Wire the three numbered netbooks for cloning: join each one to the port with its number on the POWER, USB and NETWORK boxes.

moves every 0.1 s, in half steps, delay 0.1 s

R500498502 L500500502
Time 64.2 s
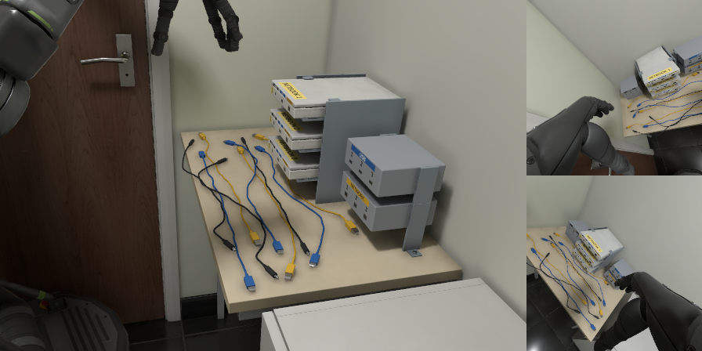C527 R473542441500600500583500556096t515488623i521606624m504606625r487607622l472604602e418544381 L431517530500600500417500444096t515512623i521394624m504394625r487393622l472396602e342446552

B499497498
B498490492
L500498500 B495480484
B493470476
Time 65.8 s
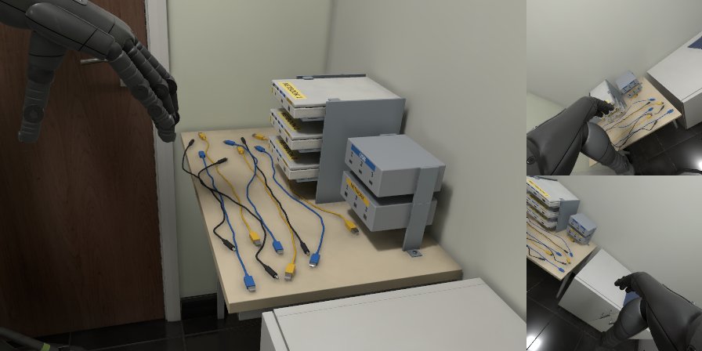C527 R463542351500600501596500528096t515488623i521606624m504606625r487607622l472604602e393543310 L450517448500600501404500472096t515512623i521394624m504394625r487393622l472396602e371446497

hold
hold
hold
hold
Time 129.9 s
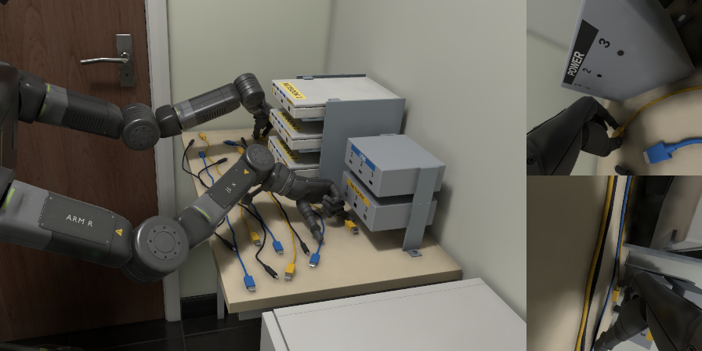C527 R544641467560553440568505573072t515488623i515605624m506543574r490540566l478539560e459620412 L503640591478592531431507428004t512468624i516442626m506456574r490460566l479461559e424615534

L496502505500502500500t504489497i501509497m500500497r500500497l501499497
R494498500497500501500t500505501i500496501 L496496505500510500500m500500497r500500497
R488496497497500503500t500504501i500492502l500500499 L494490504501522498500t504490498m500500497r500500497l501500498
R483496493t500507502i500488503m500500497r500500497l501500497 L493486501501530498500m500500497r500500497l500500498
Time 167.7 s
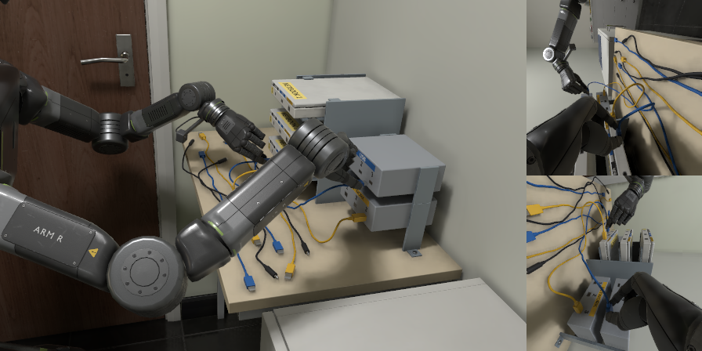C527 R546605452570566528469492595004t513532626i516558627m506544565r490543557l478542552e466603374 L504623512577563514476508597003t512467625i516441627m506455564r490457557l479459552e399628552

R497496501 L497498501
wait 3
R502498501503498503500t502514496i502486495r500499501l500499501 L499498502497500497500t504486496m500500501r500501500l500500501
R506496500506496507500t503515496m500500499r500499500 L500498504497502492500t504485496i502513496
R508496501m500501499r500500499l500500499 L502498505m500500499r500500499l500499500
R506496502m500501498 L503496503499502497500l500499499
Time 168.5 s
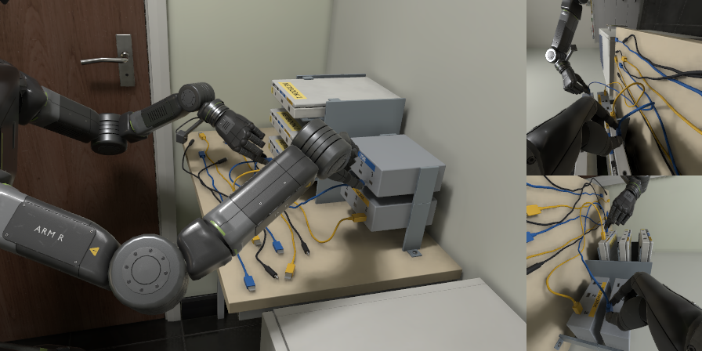C527 R547605453567567531468489594004t512532626i516557627m506544565r490542558l478541553e467602375 L504623512579560513477510597003t512466625i516441627m506455565r490458558l478459553e397629552

R504498502500500500500 L504496502
R504498500 L506498500
R506498500 L508498501
R508500501 L507498503
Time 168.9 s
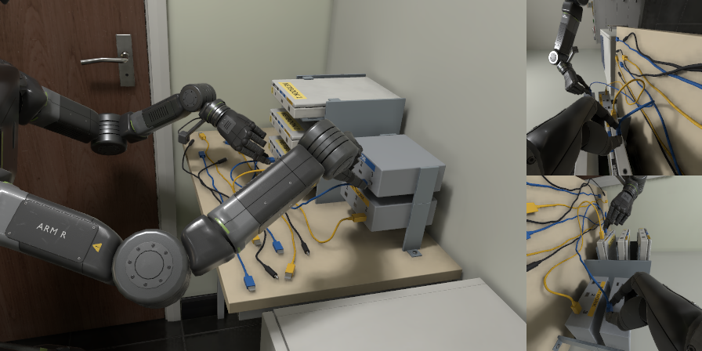C527 R549605453567567532467489594004t513532626i516557627m506545563r490543557l478541551e467602377 L505623513579560512477510597003t512466625i517441627m506455563r490457557l478458552e399628552

R508500501 L507500503
R508500501t502518495i503484495 L507502503t503484495i501515495
Rt502520494i503483494 L507500503t503482494i502517494l500500499
R506500500t502521493i504481493r500501499 Lt503480493i502519493m500500499r500499499
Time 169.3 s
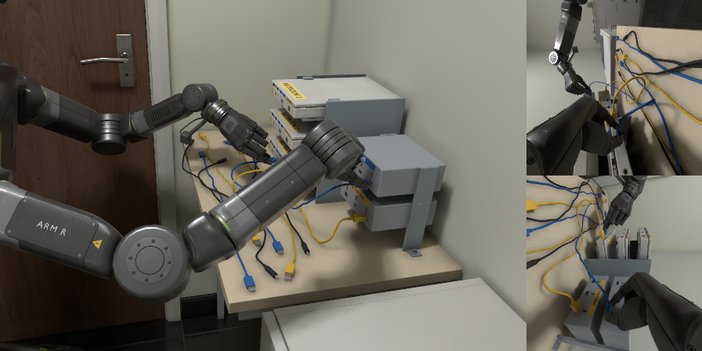C527 R549605453567567532467489594004t514532626i516557627m506545563r490543557l478541551e468601378 L506623513579560512478510597003t513466625i516441627m506455563r490457557l478458552e399628551

Rt502523492i503479491 L505500504t503479492i503521492
Rt502524492i502477491 Lt503478492i504523492
Rt503525491i500476490 Lt503477491i504524491
hold
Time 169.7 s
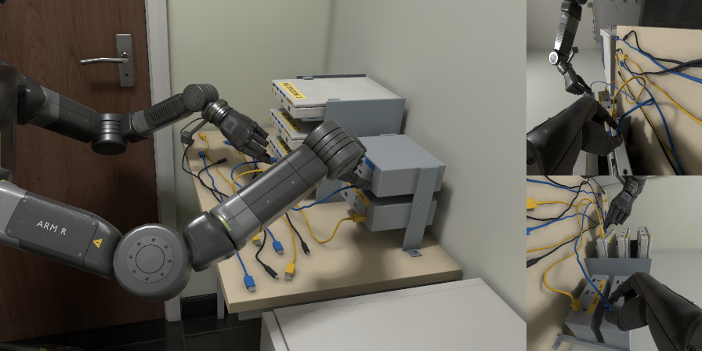C527 R550605453567567531468488594003t514533626i521557627m506545563r490543556l478541551e468601378 L506623513579560512477510597002t515465625i522441628m507455563r490457556l478458551e399628551

hold
hold
hold
hold
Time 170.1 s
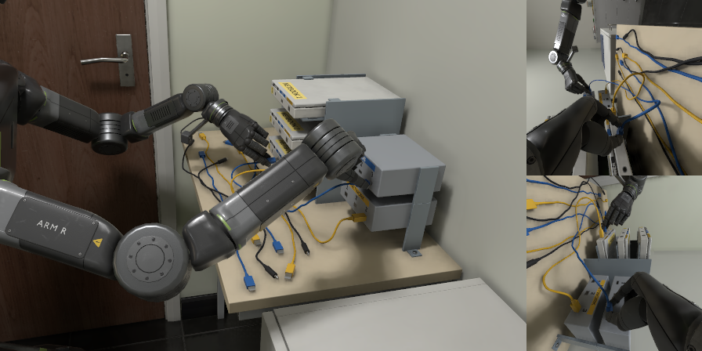C527 R550605453567567531467489594003t513533626i516557627m506545563r490543556l478541551e468601378 L506623513579560512477510597001t514465625i524442627m507455563r490457556l478458551e399628551

R506502500t504527490i505474489 L503498499t504475491i496526489
R508502501t504528490 L503496497t505474490i497526488
R508502501i505473488 L506494496
L509494499i501526489
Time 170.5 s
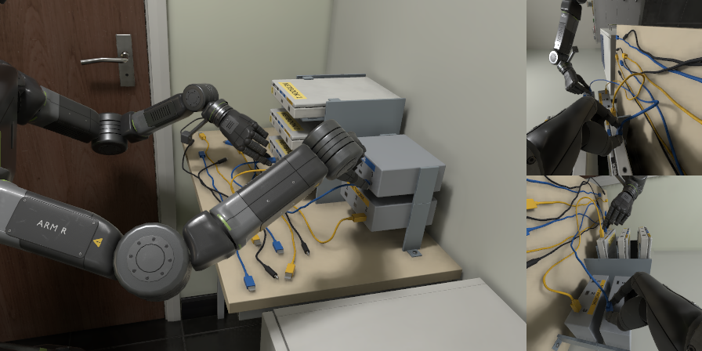C527 R550605453567567532467489594003t513533626i516557627m506545563r490543556l478541551e468601379 L506623513579560512477510597002t513465625i517442627m507455563r490457556l478458551e400628551

R509502499 L512496503
L514496503
R508502501 L517498505
L519500506
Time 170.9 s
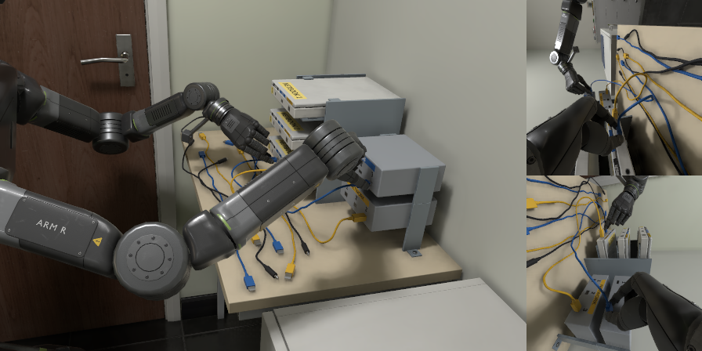C527 R550605453567567532467489594003t513533626i517557627m506545563r490543556l478541551e468601379 L507622513579561512477510597002t516466625i517441627m507455563r490457556l478458551e401627551

L519502506
L519504506t501475491i503528488
hold
hold
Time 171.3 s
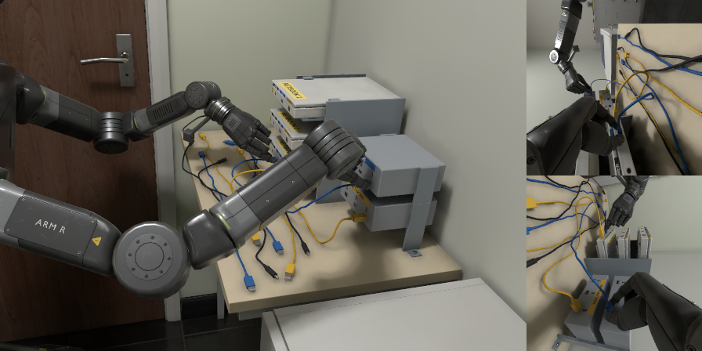C527 R550605453567567532467489594003t513533626i517557627m506545563r490543556l478541551e468601379 L508622513579561512478510597002t517466625i517441627m507455563r490457556l478458551e401627551

hold
R510502502t504531488i505470486 L513506510t501472489i504531486
R513502501 L514508512t501471488
R514502502 L516510513i504531485
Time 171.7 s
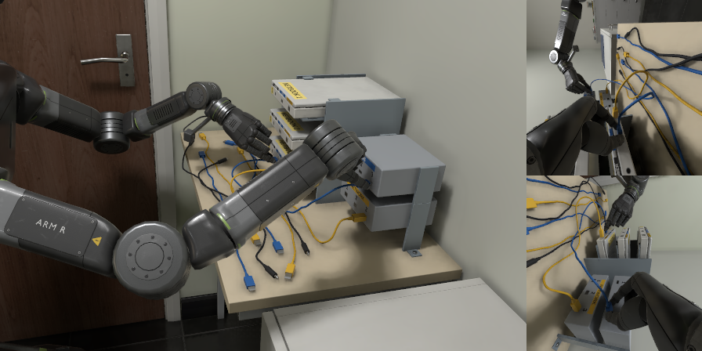C527 R550605453567567532467488594003t513533626i516557627m506545563r490543556l478541551e468601379 L508622513579560512478510597002t516466625i517441627m507455563r490457556l478458551e401627551

R517504501500500500500 L513506510i505532485
R517504501
R519506501
R521506502
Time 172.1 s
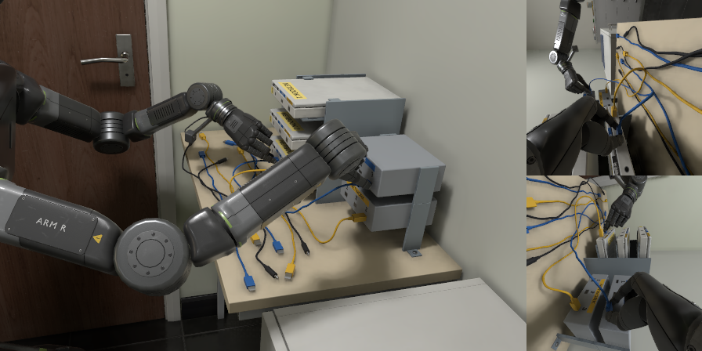C527 R551605453567567532467488594003t513533626i516557627m506545563r490543556l478541551e468600380 L509623514579560511478510597002t516466625i516442627m507455563r490457556l478458551e401627551

hold
hold
hold
hold
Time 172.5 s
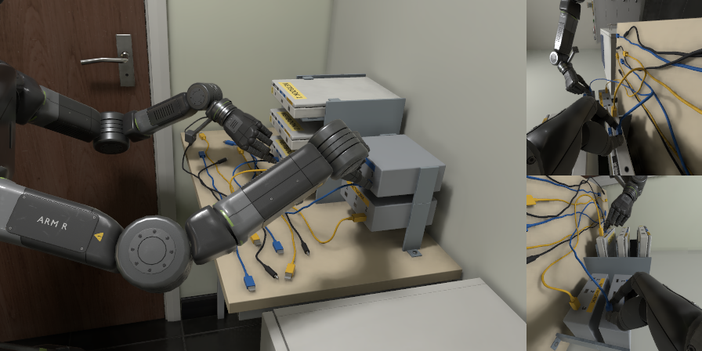C527 R551605453566567532467488594003t514533626i516557627m506545563r490543556l478541551e468600381 L509623514579560511478510597002t515466625i516442627m507455563r490457556l478458551e401627551

R508500501t501516495i502484494 L507502505t501485495i502517494
R500498500t499500500i500499500 L501502503t500501500i500501500
R498498499t500499500i500501500 L497502501i500499500
R496496498t500499500i500501500 Lt500501500i500498500
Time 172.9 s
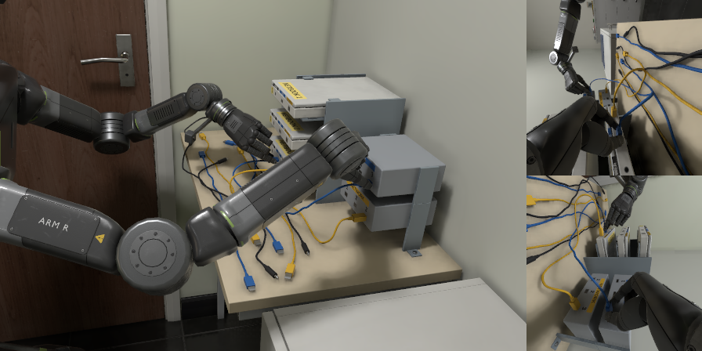C527 R551605453567567532467489594006t514532626i516559627m506545563r490543556l478541551e468600380 L509623514579560512478510597005t515467625i516440627m507455563r490457556l478458551e401628551

Rt500498499i500501499 L496500500t500502500
R493494497t500498499i500502499 L494496500t500503500i500498500
R484488498t500494499i499508499m500498503r500498503l500500502 L485488500t500507499i499492498m500501504r500502503l501501503
R472480499500502500500t501494499i499510498m500499503r500499503l500499503 L475480507500498500500t500505499i499492497r500501503e489502506
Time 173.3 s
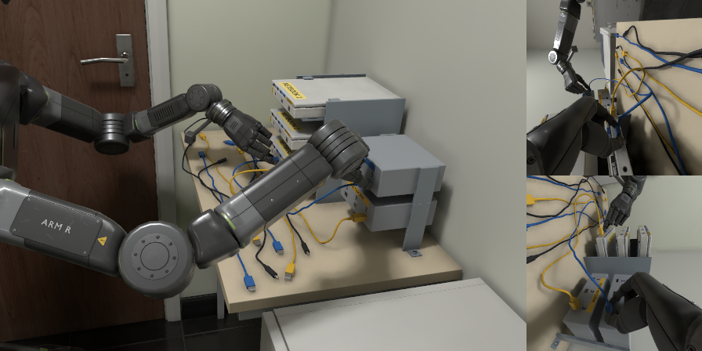C527 R551604453567567532467488594009t514529625i516562626m506545564r490543556l478541551e468600378 L508623514579560512477510597010t515471625i516437627m507456563r490457556l478458551e400628551

R452476513500510500500t501498499i499506499m500499507r500498507l501497504 L459474533500492500500t500502499i499495498m500501508r500502506l501502506
R437478526498520499500t501501500i500501500m500501505r500499504l501498505 L450476559500482500500i499500500r500501503l500501504
R434494534498536499500m500500504l500500503 L452484575500468500500t500499500m500500503
R445510529498548499500t501503500m500500505r500499504l500500504 L463496575500456500500t500497500i500501500m500500504r500501505l500501504
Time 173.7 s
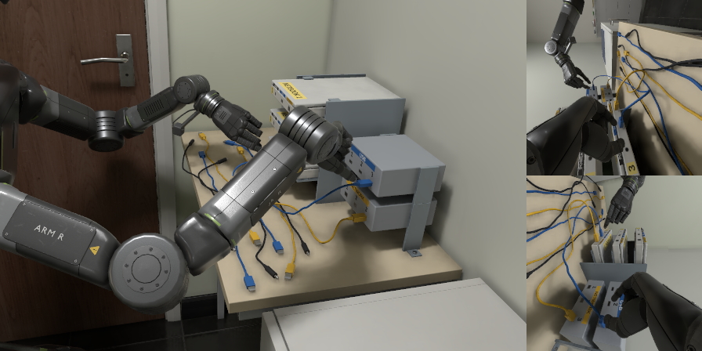C527 R540601457571567521480490597014t515527625i515567626m507544570r490541562l478539557e466603373 L499619524577560522466510593013t515473624i515432626m507457570r490459561l478460556e392628557

R459524522499554497500i500498500 L476504570500450500500t500499500i500502499l501501503
R467528517499554497500t501508498i501492498m500500502r500500502 L482506564500446500500t500494499i501508498m500500502r500500503l501500502
R473532513499556497500t500502500i500497500m500500501r500500501 L487506559500446500500t500499500i500502500m500499502r500500501
R477530508499556497500t500504499i500494499 L488506556500446500500t501496499i501503499m500499501e506526474
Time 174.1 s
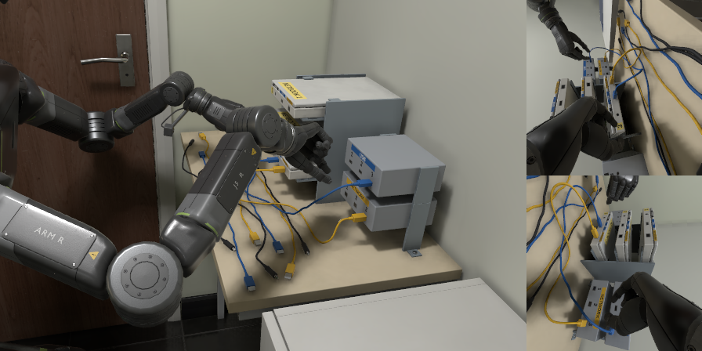C527 R533606459575566493517491598006t516532623i516562625m507544574r490540565l478539559e465607375 L495620539564561547435511575007t515469624i515437624m507457573r490460565l479461559e387631557

R481530505499556497500t500510497i501489497m500500498r500500498l501501498 L491510555500446500500t501488497i501510497m500500498r500500498l500500498
R484530502499556497500t500501500i500498500m499500500r500500501l501500500 L493510555500444500500t500499500i500501500m499500500r500500501l500501500
R486530498497556497500t499497501i499504501r500500501 L495510554500446500500t500495499i500505499m500500499r500500499l500500499
R487532495497556497500m500500502 L495512554501446503500t499508502i499493502m500500502r500500502l500500501
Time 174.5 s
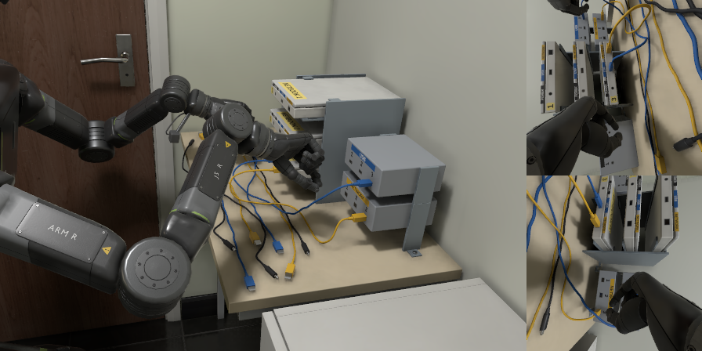C527 R530613459568565465552491585001t515535623i516559625m506543573r490540566l479539559e465612386 L492622551543561567412511546001t515464623i516441624m506457573r490460565l479461559e390635551

R490532492497556497500t500496501e498506562 L496512557501446503500i499495502m500500501l500500501
R494532489496556498500 L497512559502446501500
R495530485497556497500 L498512562500446500500
R494534482497554497500i500501500 L499514565502448501500
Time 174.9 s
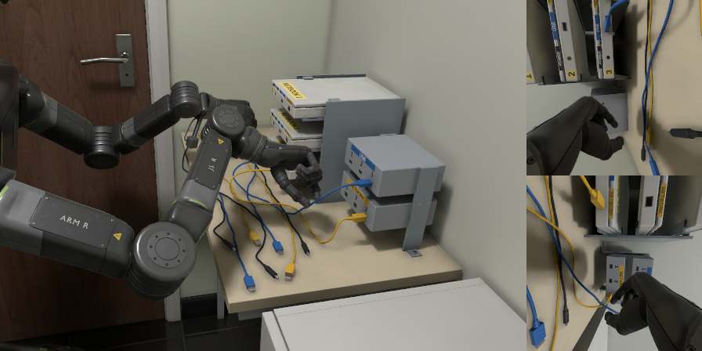C527 R528620456550563441581491559007t515531624i515562625m507544575r490540566l479539559e464613399 L491626564515562577401510511009t515470624i515436626m506457574r490460566l479461560e396636546

R496540479497554497500 L499516571502450501500
R498542478498550499500 L501518572502454501500
R498546480498538499500 L501528567500464500500
R497548481498526499500 L500534554500476500500
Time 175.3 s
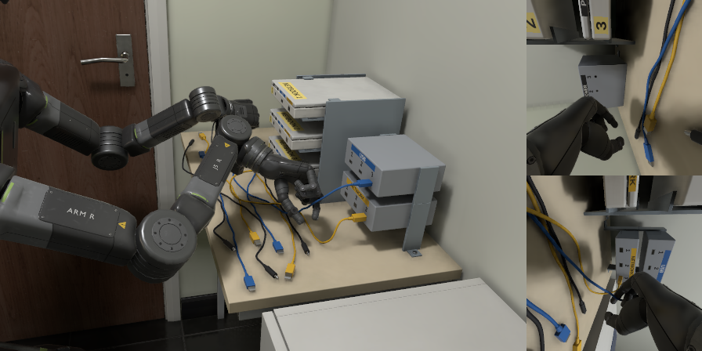C527 R527628452528562426595491529007t515531624i515563625m507544575r490540566l479539559e462615408 L490630578490562578403510479009t515470624i515436626m506457574r490460566l479461560e402634543

R497538486498514499500 L497530533
R499524493 L497518512
R499512497 L497508501
L499504497
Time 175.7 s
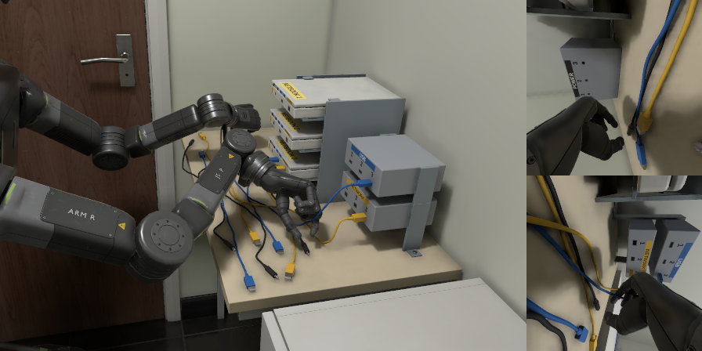C527 R526635450524561424597491523007t515531624i515563625m507544575r490540566l479539559e460618410 L490635583486562578404510475009t515470624i515436626m506457574r490460566l479461560e401635543

hold
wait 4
L499496497
R500498496
hold
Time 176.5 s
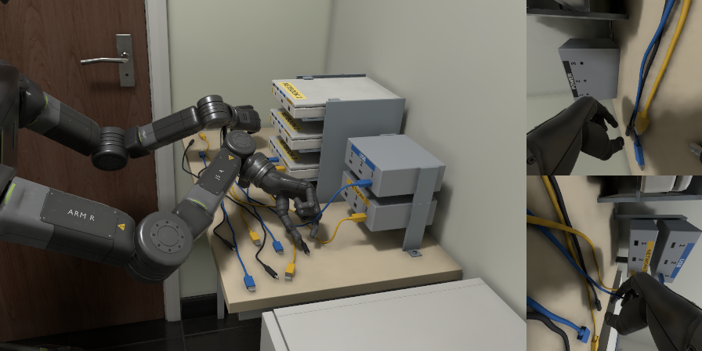C527 R526635450524561424597491523007t515531624i515563625m507544575r490540566l479539559e460618409 L490636583486562578404510475009t515470624i515436626m506457574r490460566l479461560e401635543

L499496497
hold
L499496497
R498496499
R496488505
R493476512
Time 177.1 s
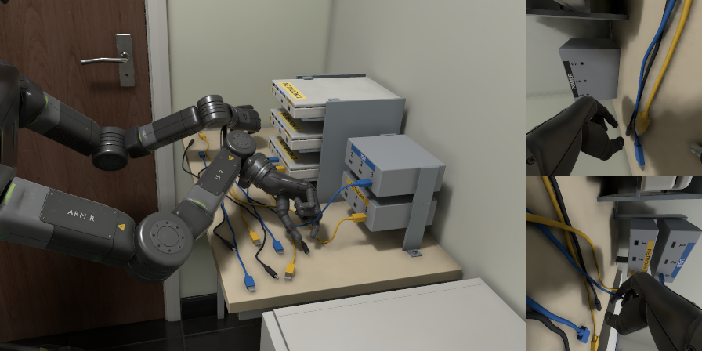C527 R526635450524561424597491523007t515531624i515563625m507544575r490540566l479539559e461617410 L490635583486562578404510475009t515470624i515436626m506457574r490460566l479461560e401635543

R487460527
R481446536
R471440540e505464536
R462444530
